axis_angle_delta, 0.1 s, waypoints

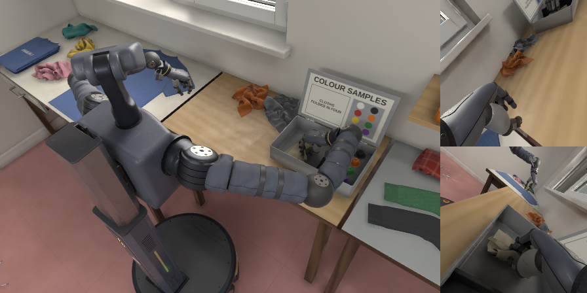R 522 -352 28, 0 18 -98, 5 98 18, 0, tips 16 43 122, 24 57 125, 6 56 124, -10 41 59, -22 40 53. L 499 272 102, 1 -1 -100, -76 65 -2, 9, tips 15 -30 124, 15 -64 125, 6 -44 74, -10 -40 66, -21 -39 59. Base. Camera -259 -649 1006, 47 47 -75, 61 -79 -11

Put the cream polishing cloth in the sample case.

right position: 0.1 0.5 0.1; rotation: -0.98 -0.17 0.07 0.9; gripper: 2.1; thumb: -0.1 -1.4 0.3; index: 0.0 0.5 0.0; middle: 0.0 0.8 0.1; ring: 0.0 0.0 0.4; little: 0.1 -0.2 0.6
left position: 0.0 0.0 -0.1; gripper: 0.9; thumb: 0.0 0.0 0.0; index: 0.0 0.1 0.0; middle: 0.0 0.0 0.0; ring: 0.0 0.0 0.0; little: 0.1 0.0 -0.1
base: 0.0 0.0 -0.1
